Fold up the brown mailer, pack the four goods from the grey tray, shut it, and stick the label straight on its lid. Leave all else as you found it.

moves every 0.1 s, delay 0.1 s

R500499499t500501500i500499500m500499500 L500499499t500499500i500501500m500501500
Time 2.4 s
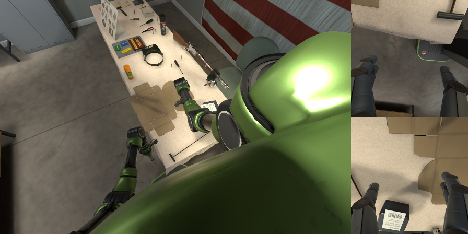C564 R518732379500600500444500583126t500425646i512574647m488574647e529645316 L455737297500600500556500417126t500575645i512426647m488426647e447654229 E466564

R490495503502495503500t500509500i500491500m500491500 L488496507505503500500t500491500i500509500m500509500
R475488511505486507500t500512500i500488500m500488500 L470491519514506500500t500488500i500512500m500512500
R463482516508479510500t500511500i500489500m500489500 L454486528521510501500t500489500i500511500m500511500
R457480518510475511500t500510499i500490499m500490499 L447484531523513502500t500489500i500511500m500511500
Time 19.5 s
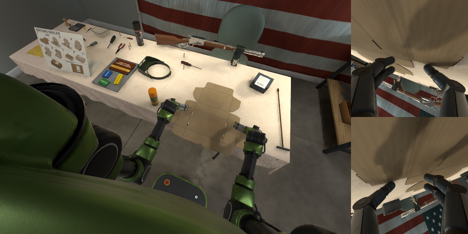C560 R606699345489568572406470514060t500461645i512538646m488538646e560656231 L511699386560568542425530559060t500539646i512462647m488462647e458656275 E524560

R496502490500499500500 L496502491
L499501500500501500500
L500501501500501500500
hold
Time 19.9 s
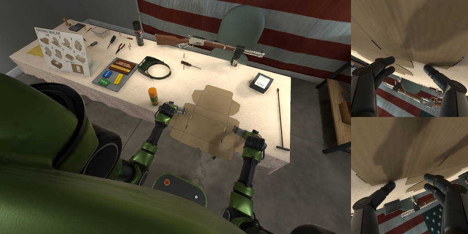C560 R604700340489568572405471514059t500462645i512538646m488538646e557656224 L509700382560569541425530560059t500538645i512462647m488462647e455656269 E524560

Lt500502501
Rt500498501
hold
R502499505499499502500 L506498487t500502501
R505496515498498506500 L516492462501502499500
R508493523498497510500 L525488440501503498500
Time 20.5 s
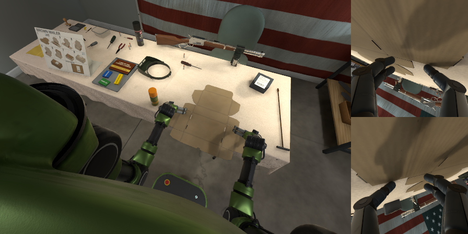C560 R604699341489569572405470514059t500462646i512538646m488538646e557656225 L510699381560568541426529560061t500540646i512462647m488462647e455656268 E524560

R509491525498496512500t500498500 L530485429500505497500
R509490524497495513500t500499500 L531486426499506496500t500499500
R508490524497494513500t500500499 L531489424498507495500
R506491525497493514500 L531493422496508494500
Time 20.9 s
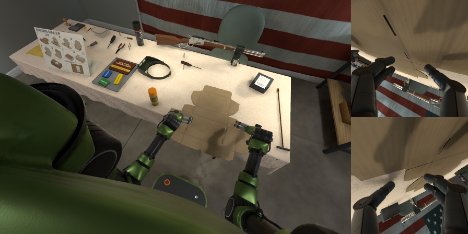C560 R607697348477568569409459511061t500460646i512538646m488538646e563655236 L519695359563567539429531563062t500540646i512462647m488462647e447655255 E524560

R504493524497493514500t500501500 L531497422494509494500
R501494522497492515500 L530500425493509494500
R499495520497492515500 L528503430493509494500
R497495518497492515500 L525506439494508494500
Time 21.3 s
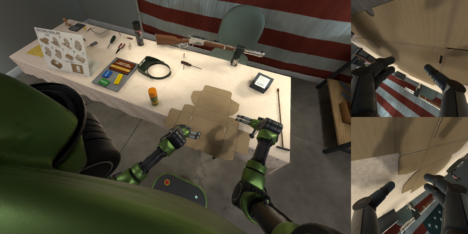C560 R608695357460566564417444505060t500461646i512538646m488538646e571651248 L530694333570565529437538567061t500540646i512462647m488462647e434652250 E524560

R494496516498492515500 L521509450495506496500
R490497514498493515500 L516512467
R487499511498493514500 L511515485500500500500
R482500510498494513500 L506516500502498501500
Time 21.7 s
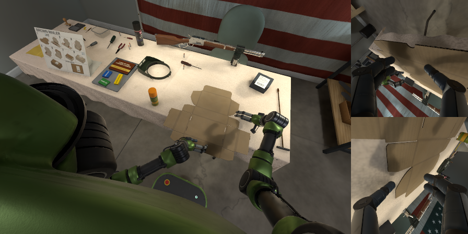C560 R606694363443558558428430500060t500461646i512538646m488538646e578646258 L537697314575563521444545569061t500540646i512462647m488462647e427651254 E524560

R478501510499494512500 L502515508503496502500
R471502512501494512500 L500509509502496501500t500500499
R464501515503494512500 L499503505
R461500517504495511500 L499498501499497499500
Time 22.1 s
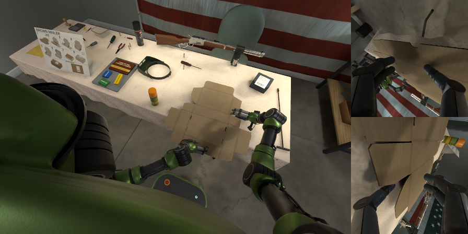C560 R598694367430549552440420496060t500461646i512538646m488538646e581642264 L539702316573563525440542568060t500539646i512462647m488462647e429652256 E524560

R463499516505496510500 L499497499497497498500t500501500
R472498512505498509500 L501493508499497497500
R484497506506500508500 L504486526504497497500
R497497500506501506500 L509481545509497498500
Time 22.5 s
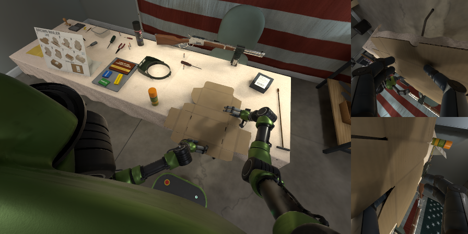C560 R586694372422537551451413488060t500461646i512538646m488538646e580640267 L539701317574562526439544565060t500538645i512462647m488462647e429652256 E524560

R507497494506502504500 L512482558512497500500
R510498493507502502500 L513488564513497501500
R508499494508502500500 L513495565512497502500
R502500496510501499500 L510502556509498502500
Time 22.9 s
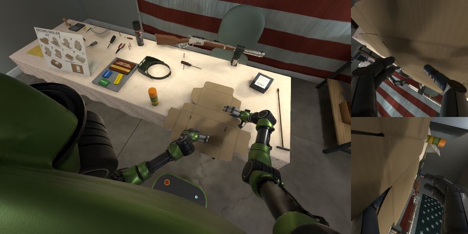C560 R586693372421529554456412483060t500461646i512538646m488538646e581641265 L542695335573558536437537568060t500539645i512462647m488462647e439654257 E524560

R499499496511501497500 L507507542505499502500
R497496495513500496500t500500499 L503511523501500501500
R495492492514499495500 L500513504498500500500
R494486489517497493500 L498514492497501500500
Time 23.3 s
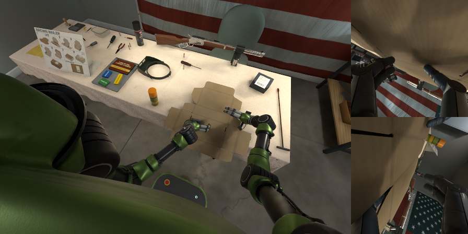C560 R587693370422524558454416472060t500460646i512538646m488538646e579644261 L545697351572557541436531570060t500539645i512462647m488462647e449656262 E524560

R493478486519496492500t500502500 L497514486497501500500
R492473482520495490500 L496514486497500500500t500501501
R490472477520495490500t500505500 Lt500502501
R488475472520495490500 L497511492
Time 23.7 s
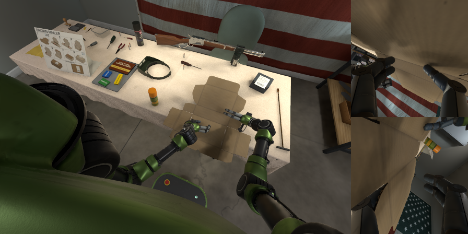C560 R585687366422519559448428454063t500458645i512538646m488538646e574649252 L545699349573556540437532571059t500538645i512462647m488462647e448656262 E524560

R486479468518495491500t500506500 L497511493
R485483466516495492500
R484487465515495492500t500506500 Lt500503501
R483492465513496494500t500506500
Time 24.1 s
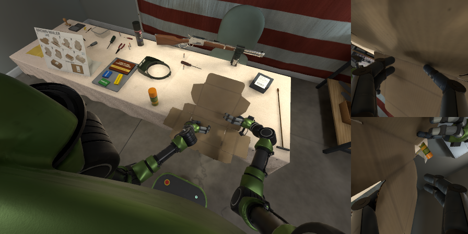C560 R581680356421515559443446438062t500459645i512538646m488538646e567654240 L545699349572556540437531571059t500538645i512462647m488462647e447656262 E524560

R482497465510496495500t500506500
R483503466507497497500t500506500 Lt500504501
R483507469t500506500 Lt500505501
R486510474502498500500 Lt500506501
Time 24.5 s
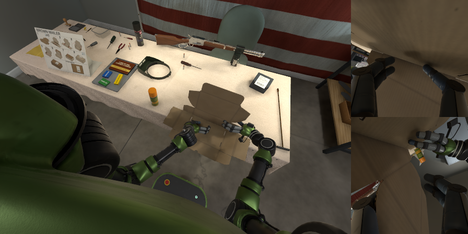C560 R576678344420513558442458430060t500461645i512538646m488538646e561656230 L545699349572556540436531571058t500537645i512462647m488462647e447656262 E524560

R490510480501498500500
R494509486500499501500 Lt500507501
R496508490499499503500t500501500
R500503499498499502500t500500501 Lt500508501
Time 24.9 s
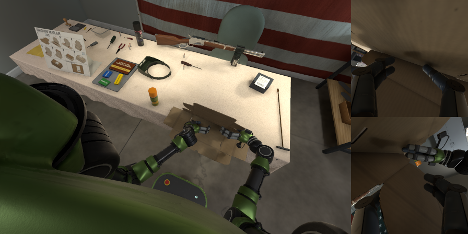C560 R573681337419512557443460428056t500465645i512538646m488538646e557656224 L545699349572556540437531571058t500537645i512462647m488462647e448656262 E524560

R505496510498499499500t500499500
R509490521497499497500t500498500 Lt500508501
R511490528495498497500t500498500 Lt500509501
R512493535493498498500t500498500
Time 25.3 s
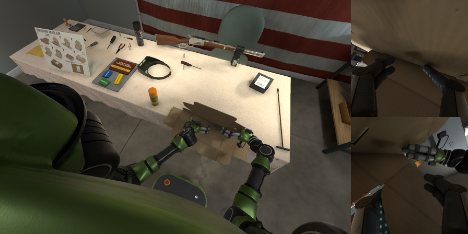C560 R574680339418513556444459428057t500463646i512538646m488538646e558656226 L545699349572556540437531571058t500537645i512462647m488462647e448656262 E524560

R514497543491498497500
R517500547488499496500 Lt500510501
R522503545485501496500
R528506536483503497500
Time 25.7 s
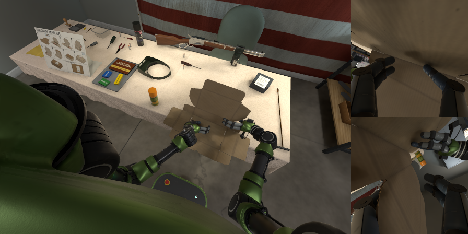C560 R579679352417520553444454431060t500461646i512538646m488538646e567654239 L545699349572556540436531571059t500538646i512462647m488462647e447656262 E524560

R533510523480506499500
R537515510478508502500 Lt500510501
R537519500477510504500 Lt500511500
R534522492476511506500
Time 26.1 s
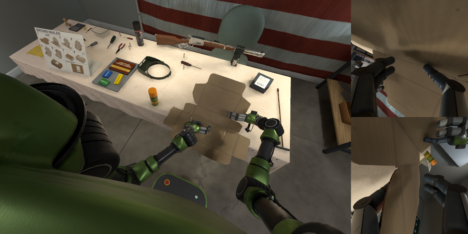C560 R589683362420532551441440446060t500461646i512538646m488538646e576649252 L545699348572556540436531571059t500538646i512462647m488462647e448656262 E524560

R529524486475511508500
R523522484478510508500
R516517485483508506500 Lt500511501
R508511489489505504500
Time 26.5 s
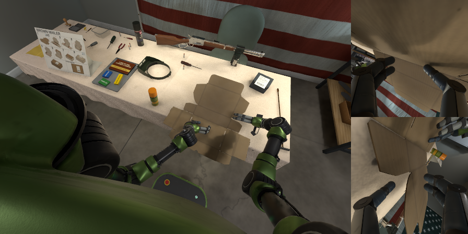C560 R600691358423539551442423473060t500461646i512538646m488538646e581646256 L545699348572556540437531571059t500538645i512462647m488462647e447656262 E524560

R503505494 Lt500512501
R501502497498501500500
R500500499
hold
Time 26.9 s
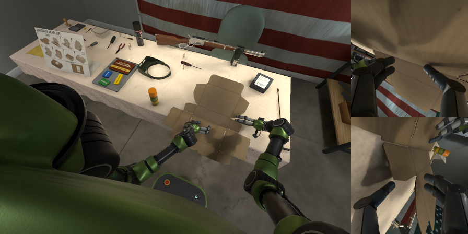C560 R603694355424542550444419483060t500461646i512538646m488538646e582645257 L545699349572556540437531571060t500539645i512462647m488462647e447656262 E524560

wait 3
R499500501 Lt500512501
hold
hold
R499500501
Lt500513500
hold
hold
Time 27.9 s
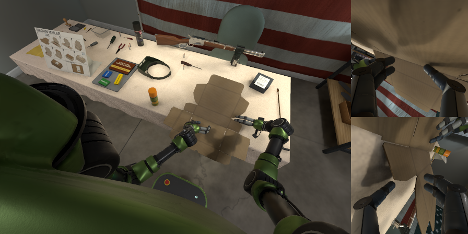C560 R602694355424542550444419483060t500461646i512538646m488538646e582645257 L545699348572556540437531571060t500539646i512462647m488462647e447656262 E524560

R498499491494501503500
R496499483489502506500
R495498480487503507500 L497511498496500500500
R495497483487503505500
R496495491490502502500
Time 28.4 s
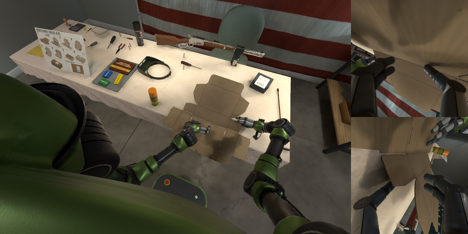C560 R602694351423543548448415492060t500461646i512538646m488538646e582646256 L546699348572556540437532571060t500539645i512462647m488462647e447656262 E524560

R495492498491502499500
R492484499492501498500 L496511498495499499500
R487475494491501500500
R479466488490500502500
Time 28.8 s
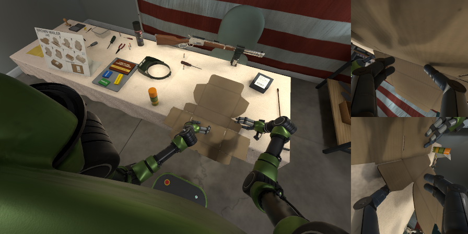C560 R600691349424548545448414504060t500461646i512538646m488538646e581646256 L545699348573556540437532571060t500539645i512462647m488462647e447656262 E524560

R471463486489500504500 L497511498496500500500
R462469491490501505500
R456479500492502505500
R455492510496503503500
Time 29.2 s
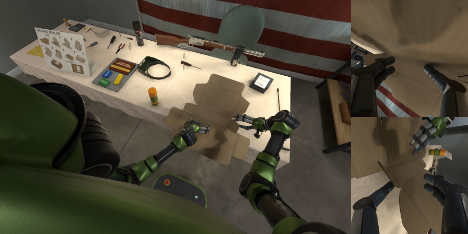C560 R591680345423550540451414515061t500460646i512538646m488538646e577648254 L545699349573556539437533570060t500539645i512462647m488462647e447656262 E524560

R458501518499505501500t500502499
R466510524503507498500 Lt500514501
R474516528506509495500
R482521527508510493500
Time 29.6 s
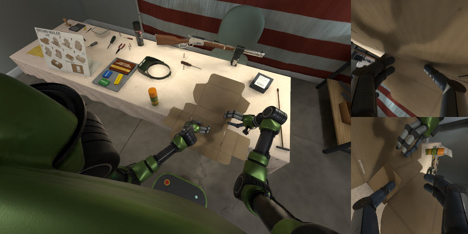C560 R577679350425550543453414520059t500461645i512538646m488538646e572649254 L545699349573556539437533570060t500539645i512462647m488462647e447656262 E524560

R489522523509510491500
R493517515510509491500 Lt500514500
R496510507510508492500
R499499495510506492500t500499501
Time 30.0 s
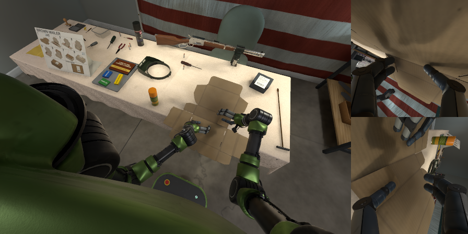C560 R573686358435552556447417517059t500462645i512538646m488538646e567651251 L546699349573556539437533570060t500539646i512462647m488462647e448656262 E524560

R503490485509505493500
R508483475508504492500
R514480471508503491500
R519484471507503490500t500499500 L497511498496500501500
